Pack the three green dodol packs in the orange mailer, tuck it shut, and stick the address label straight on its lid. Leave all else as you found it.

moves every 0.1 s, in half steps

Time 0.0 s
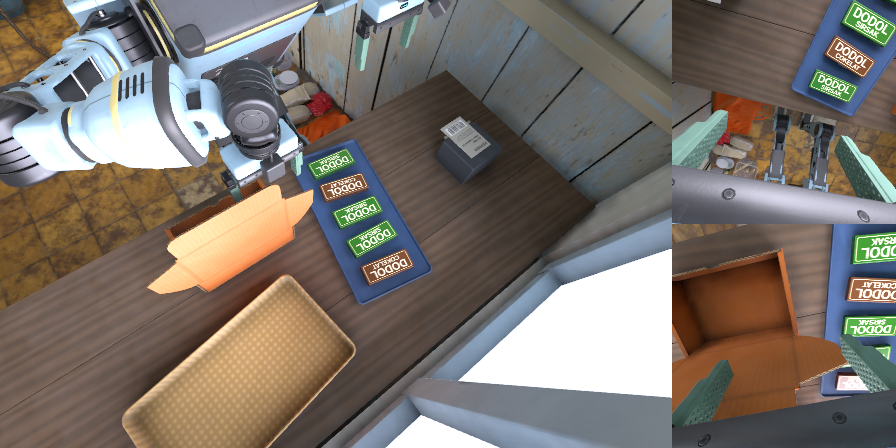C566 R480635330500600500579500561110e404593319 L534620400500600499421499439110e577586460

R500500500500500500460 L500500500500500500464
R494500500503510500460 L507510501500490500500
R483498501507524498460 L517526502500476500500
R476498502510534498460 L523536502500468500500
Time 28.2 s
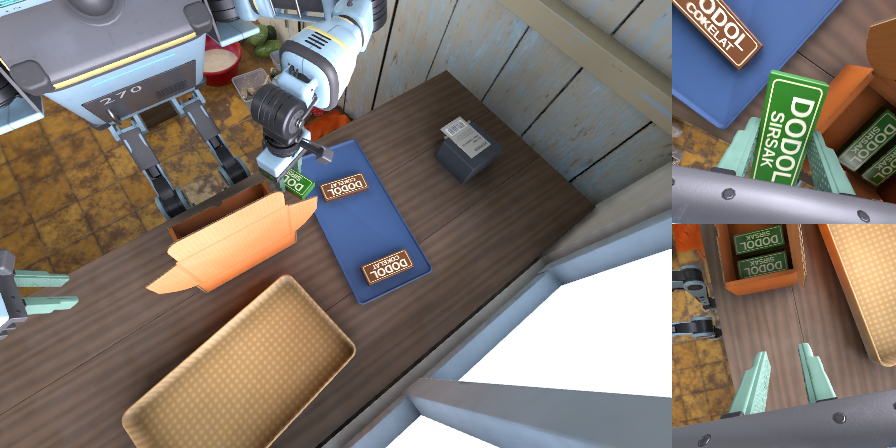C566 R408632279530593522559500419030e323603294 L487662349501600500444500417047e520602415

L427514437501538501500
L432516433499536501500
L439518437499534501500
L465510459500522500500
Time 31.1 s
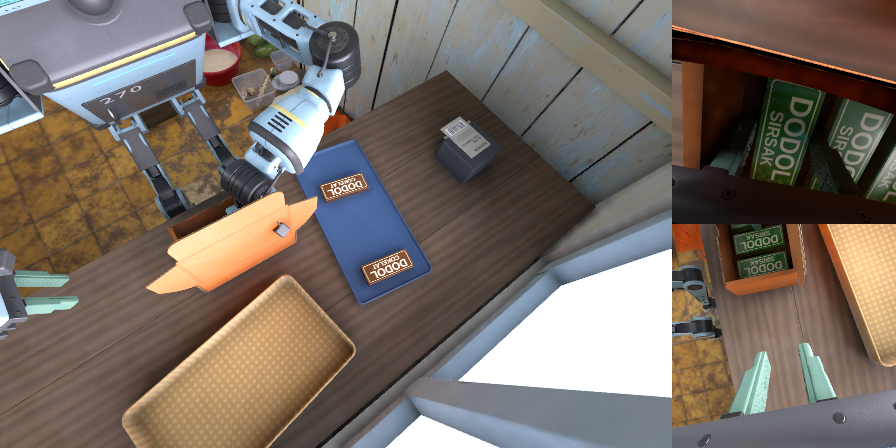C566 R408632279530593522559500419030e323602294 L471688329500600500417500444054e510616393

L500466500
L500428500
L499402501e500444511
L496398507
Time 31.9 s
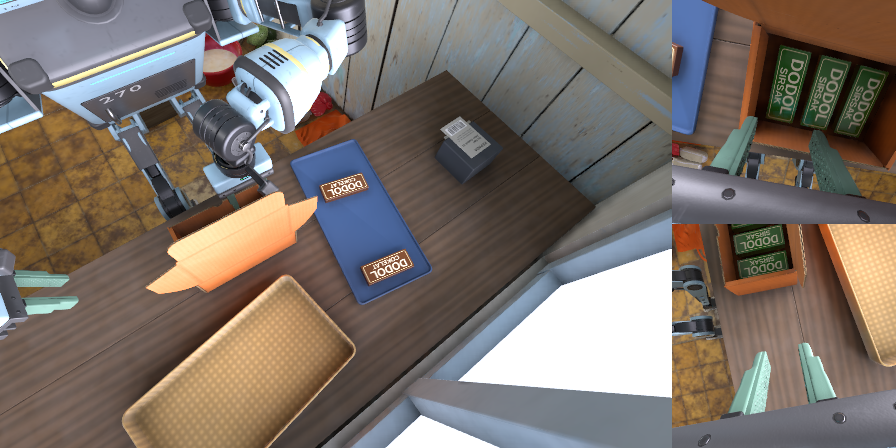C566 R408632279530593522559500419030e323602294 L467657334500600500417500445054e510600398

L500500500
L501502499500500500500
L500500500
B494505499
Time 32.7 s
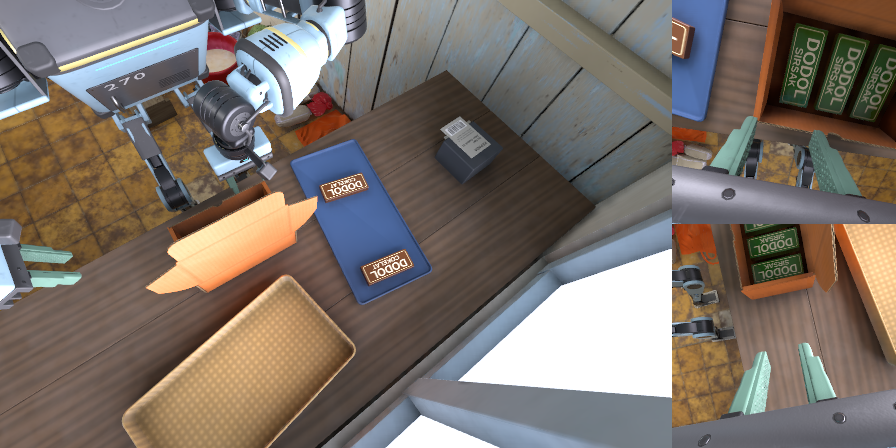C566 R406632291531593522558500418030e321602307 L466657345500600500416500446054e510600408

B465528492
B471524493
B480516494
B491507497
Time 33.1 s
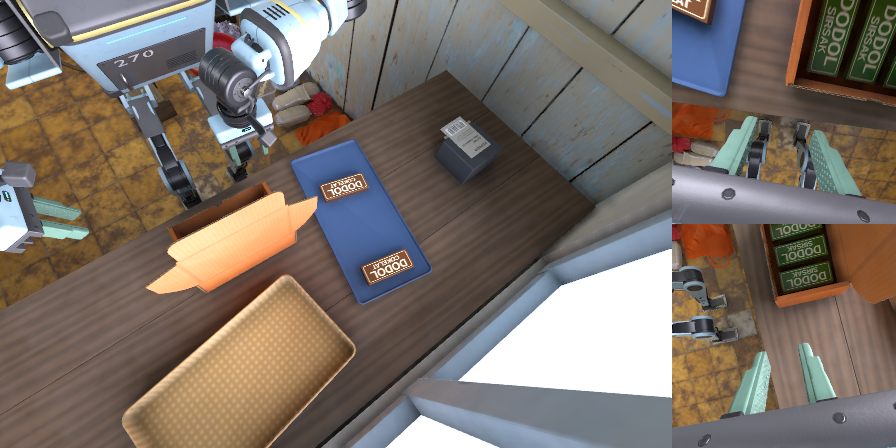C566 R404632308531593521556500417030e319602325 L465657361500600500415500448054e511600422

hold
hold
hold
hold
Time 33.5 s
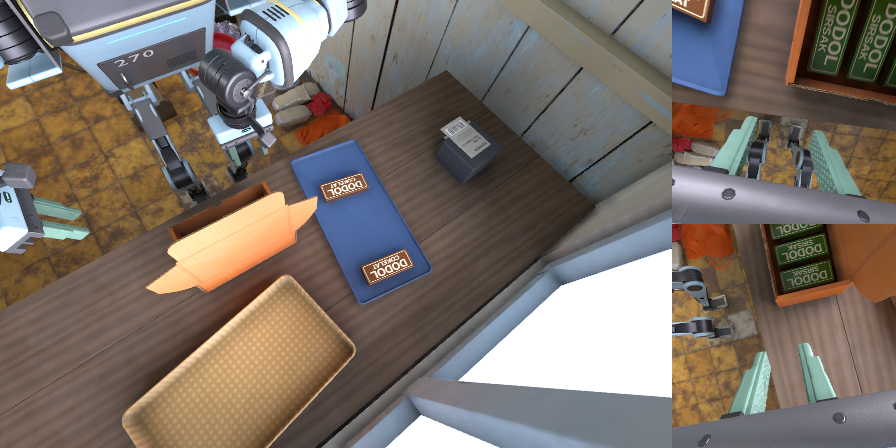C566 R404632307531593521556500417030e319602326 L465657360500600500415500448054e511600422

hold
hold
R510502493500500500496 L517494494493514502472
R519500485 L535488489486528503500
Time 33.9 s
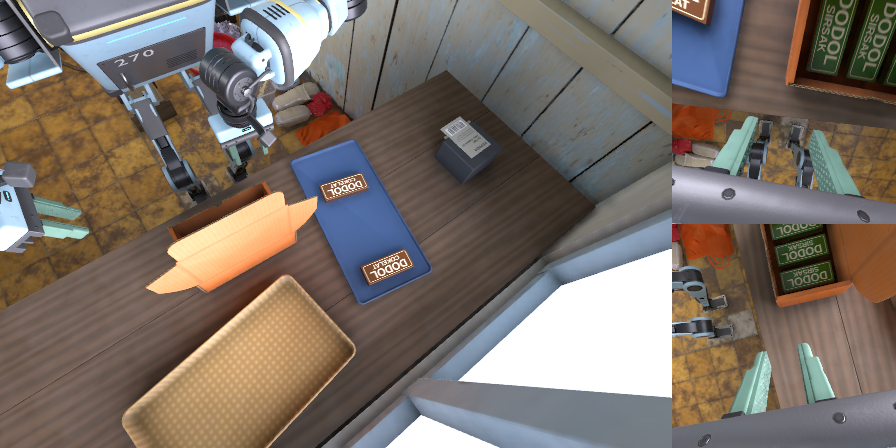C566 R404632307531593521556500417026e320602325 L466656360499600498413499451046e512600423

R525500482 L545486487483532503500
R525502482 L545486487483532503500
R522502482 L542484487483532503500
R522502482 L539484488485532505500
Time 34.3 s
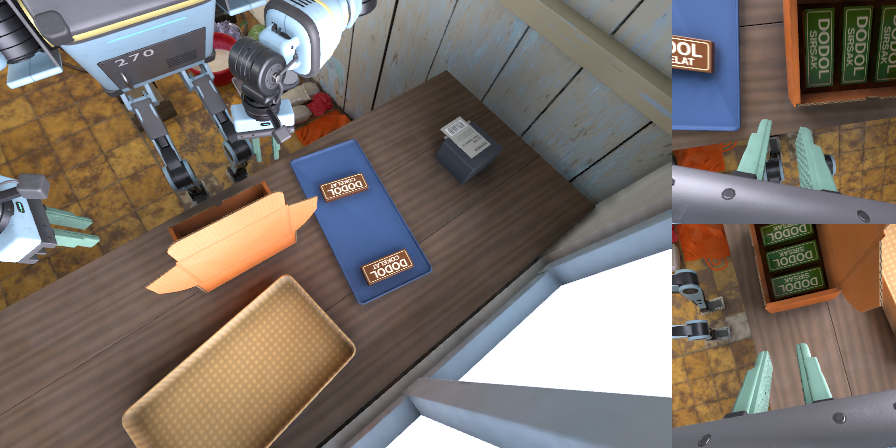C566 R409632303531593521556500417026e326602324 L475654358496599488404492472026e518603431

R523500481 L541486486485532505500
R523500481 L542486487483532503500e519510532
R522502482 L541484486482532505500e518506533
R522502482500502500500 L539484488483532503500e516514529
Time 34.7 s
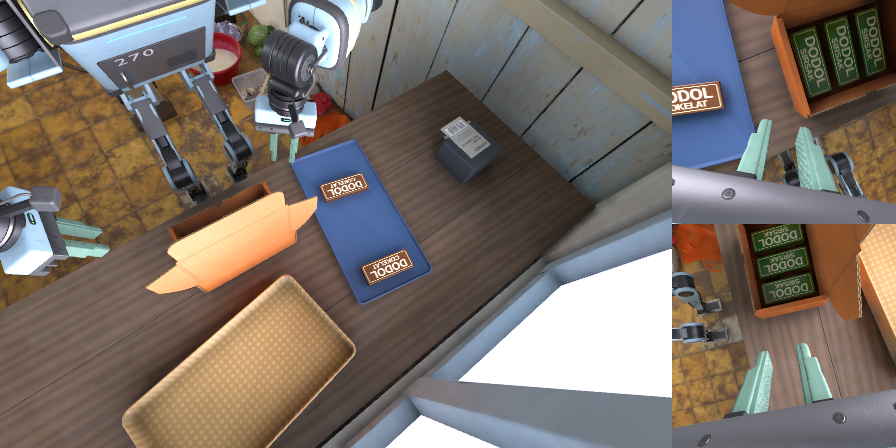C566 R415632299531593521556500417026e332601323 L485650355487596476401487500026e522605438

R524502484 L541486489483532503500e515518525
R524500484 L539484488483532503500
R522500482 L538482486483532503500
R522504482 L535486486485532505500
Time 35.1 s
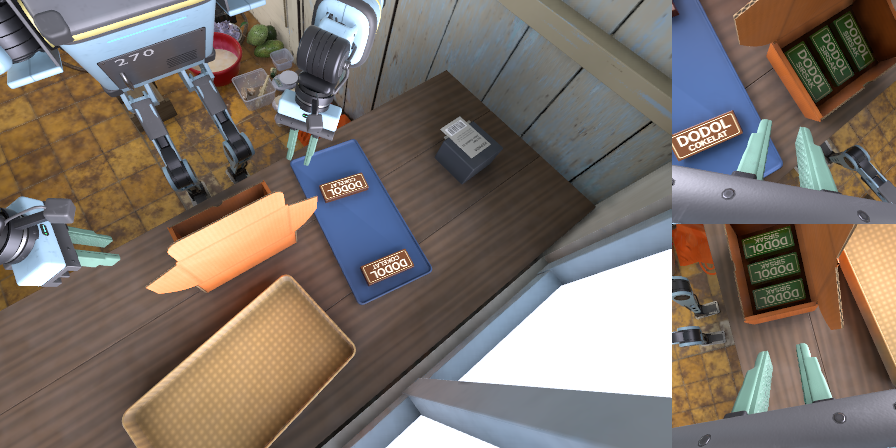C566 R420633295531593521555500417026e339601323 L494646352478592468404486526026e525609442

R523502481 L533488482483532503500
R525500482 L530490476483532503500
R525500482 L526490472483532503500
R522502482 L523492470483532503500
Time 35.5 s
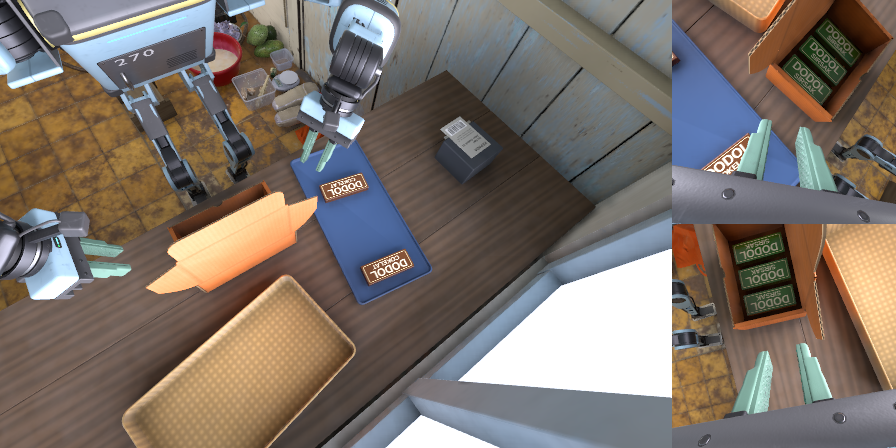C566 R425633291531593521555500417026e347601323 L500644347467587464414488549026e525613441

R522502482 L519494465483532503500
R522502482 L517496461483532503500
R524502484 L513496457483532503500e479506458
R522502482 L513498457483532503500e475504451
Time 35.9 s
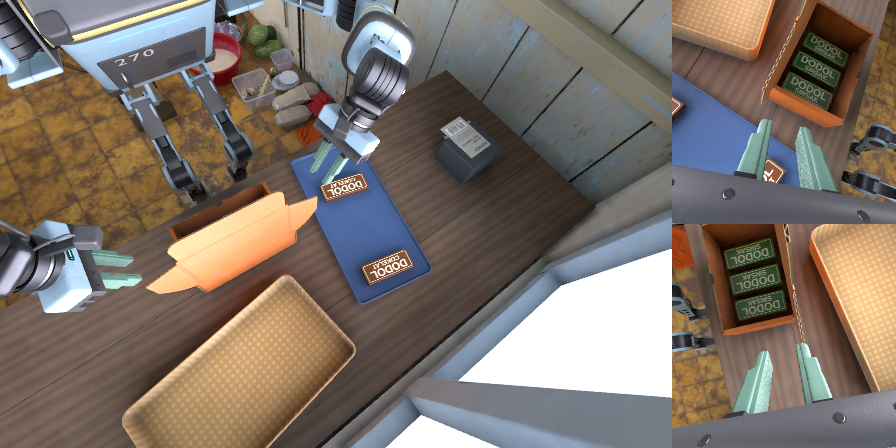C566 R430633287531593521555500417026e355601323 L504643339456582463429493570026e521616434

R523500481 L513496457483532503500e467506444
R521500484 L512498459483530503500e463500443
R514500491 L506498473489518503500e473498464
L503500491
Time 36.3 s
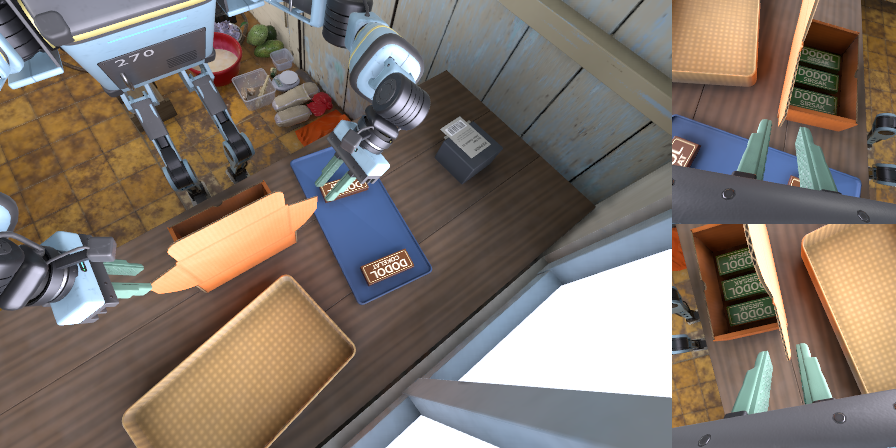C566 R434634284531593521555501417026e364601325 L507643331446576465444499583026e515616423

hold
hold
R503514506 L493514496
R507528513500500500497 L484526491500500500497
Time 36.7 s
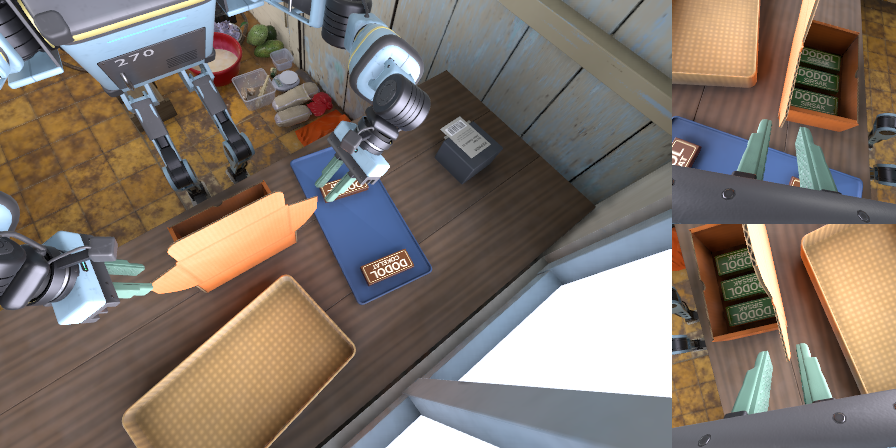C566 R434634284531593521555500417026e363602325 L506643331446576464444500583026e515617423

R512540514 L477534487
R513542510500500500497 L474536484500500500497
R512538508 L477532487
R510528507500500500497 L483524489500500500497
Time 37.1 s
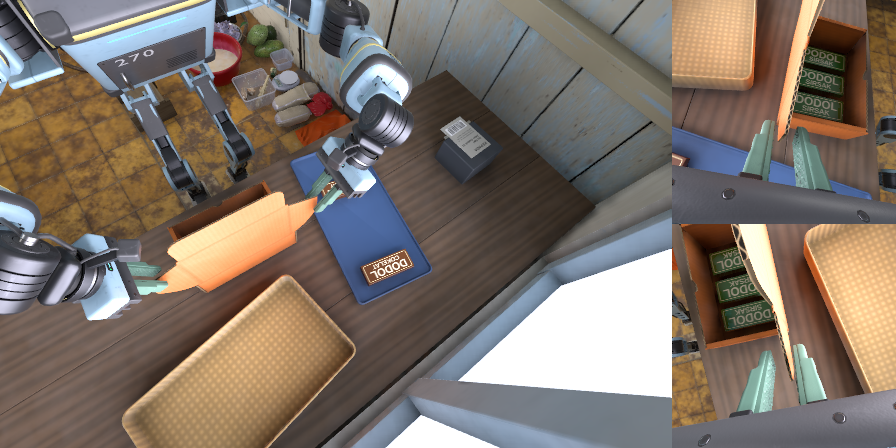C566 R437643287531593521555500417020e361606324 L501651328446576465444499583020e514621421

R504516504 L491512495
R501504501500500500497 L499504499500500500497
hold
R501498501500500500497 L500500500500500500497
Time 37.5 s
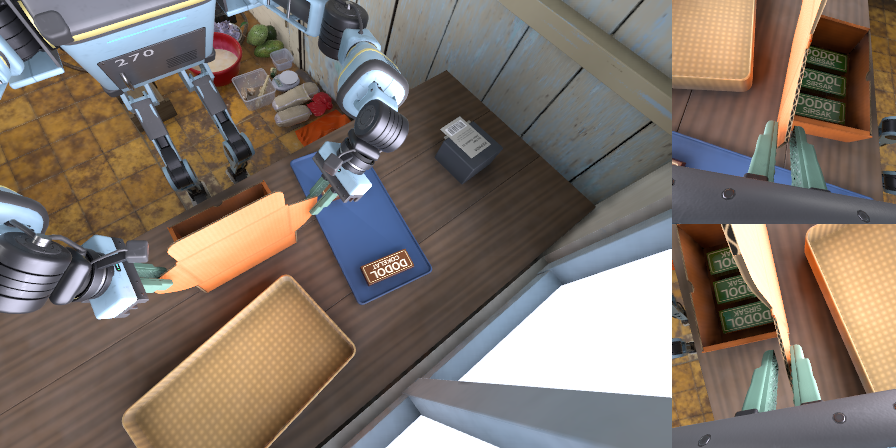C566 R438645287531593521555500417014e361607323 L500653327446576465445499583014e513622421

hold
R500500500500500500497 L500498500500500500497
hold
R500500500500500500497 L500500500500500500497
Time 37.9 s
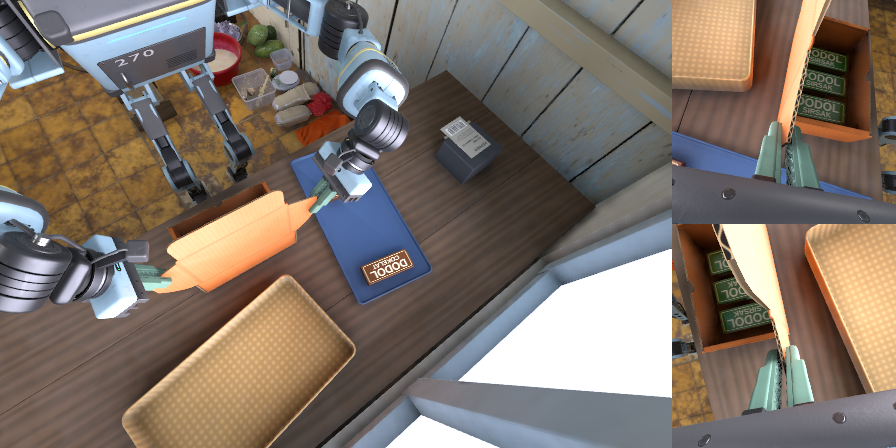C566 R438645288531593521555500416007e361607323 L500652327446576465445499583007e513622421

hold
R500500500500502500500 L500500500500498500500
R499500501500508500500 L499502501500492500500
R497500503500516500500 L496502504500484500500
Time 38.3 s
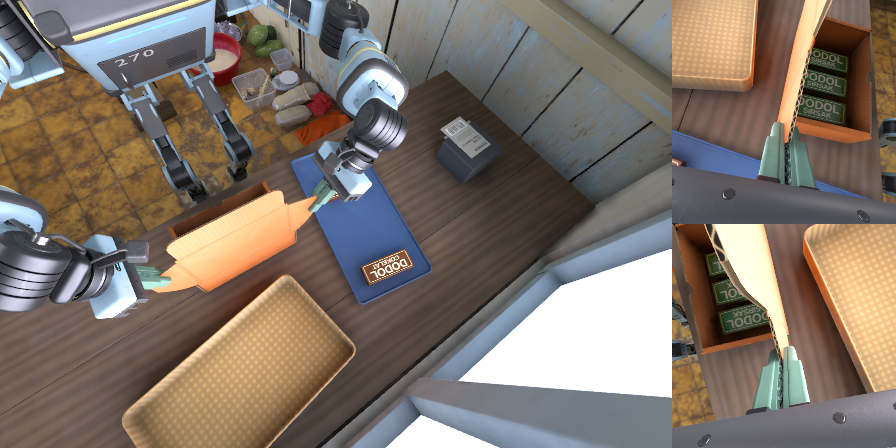C566 R438645288532593520553500415002e360607323 L500652327447576463443500582002e514622422

R496500507500524500500 L493502510501474499500
R496500510500532500500e458486498 L490502510500466500500e533498550
R496500510500538500500 L489502512500464500500e530492550
R496500510500538500500 L486502512501462501500
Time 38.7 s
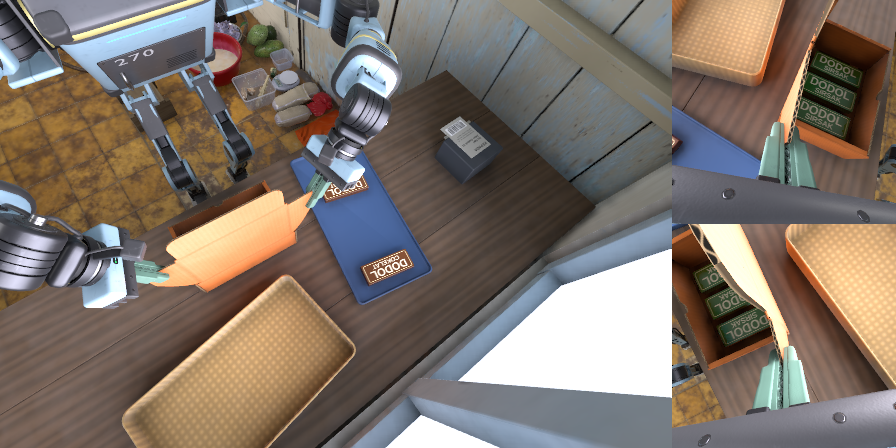C566 R437645289535593513536500407002e352604322 L498652329456576453428500569002e521622432

R499500510500538500500 L486502509501462501500
R499500510500540500500 L486502509503462500500
R500500511500540500500 L485504508503462500500
R500500511500538500500 L485504508501462501500
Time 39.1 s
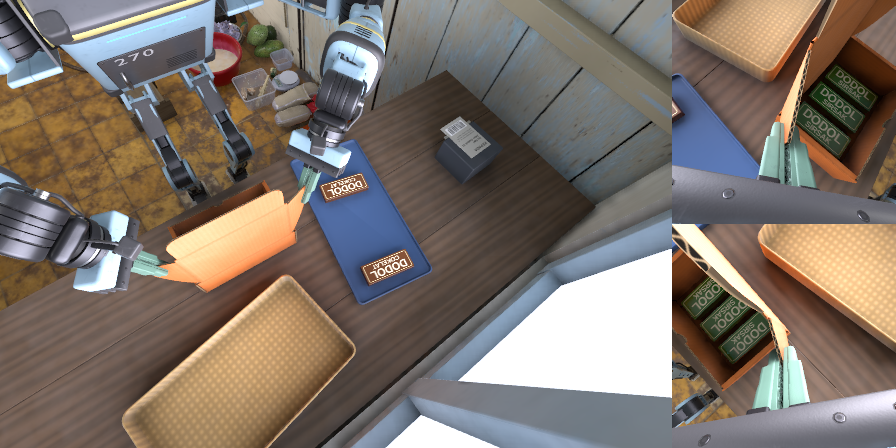C566 R436645292537593501504500400002e346602322 L495652331473576441409500542002e524619438

R500500511500538500500 L483504506500462500500
R500500511499538499500 L485504505500462500500
R500502514497538497500 L485506505499462499500e499480499
R500502514496538496500 L483506503497462497500e496478493
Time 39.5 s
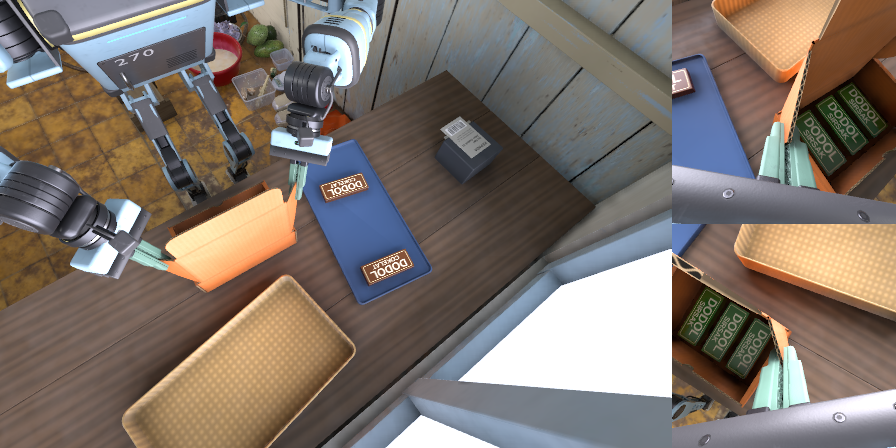C566 R436645294538592491479499402002e342599323 L492652333489575435402501518002e525615440

R502502516496538496500 L483508503497462497500e492490485
R502502516496538496500 L483508503496464499500e491498480
R502502516496536493500 L482510502494464497500
R501502517494536492500 L482510502491464497500
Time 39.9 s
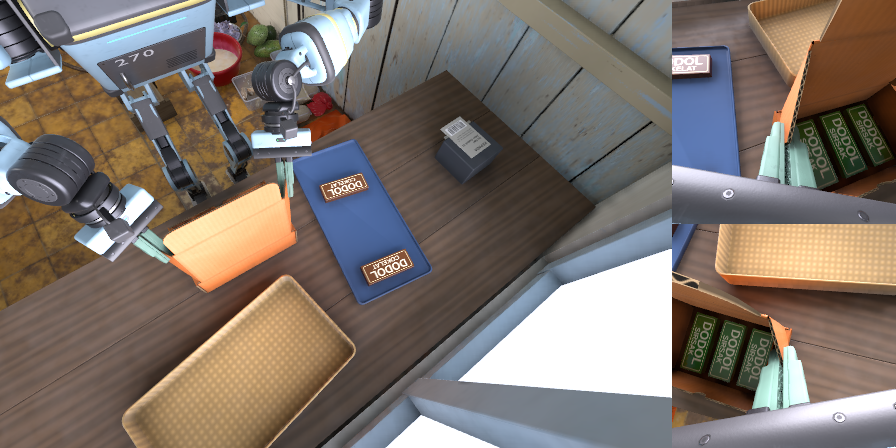C566 R436646298537590475450497414002e340596324 L487653334512571431401504487002e523614436

R501504517494536492500e502478507 L483510501491464497500
R502504516493536490500 L483512501490464499500
R502504516491536489500 L484512499489464498500
R501506517491534489500 L484514499489466498500
